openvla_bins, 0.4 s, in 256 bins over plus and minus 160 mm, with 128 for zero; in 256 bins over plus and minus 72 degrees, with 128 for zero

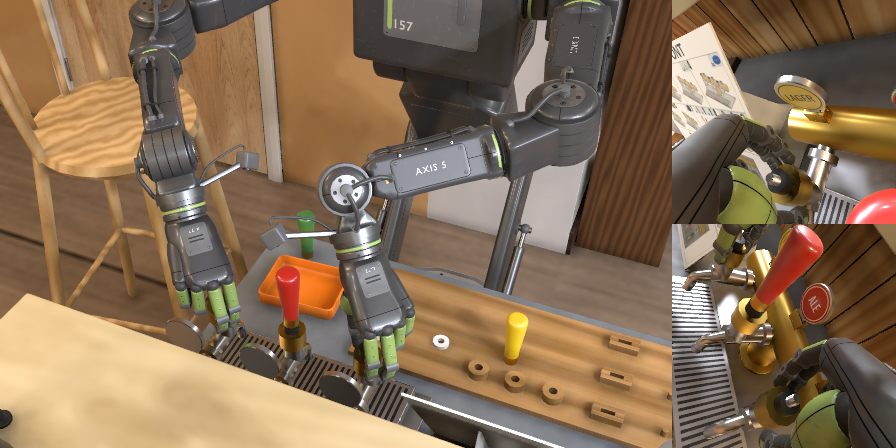R -162 115 1154, 2 76 65, 39 60 -70, 40, tips 15 19 124, 24 74 125, 7 74 125, -10 40 66, -21 39 60. L 40 170 1081, 2 76 65, -39 -59 70, 41, tips 15 -19 124, 24 -74 126, 7 -75 126, -10 -40 66, -21 -39 59. Base. Camera 985, -2 -76 -65

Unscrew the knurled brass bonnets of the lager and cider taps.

128 128 128 129 170 165 107 128 128 128 128 128 128 128 128 128 128 128 128 128 128 128 129 128 128 129 170 165 108 128 128 128 128 128 128 128 128 128 128 128 128 128 128 128 128 128 128
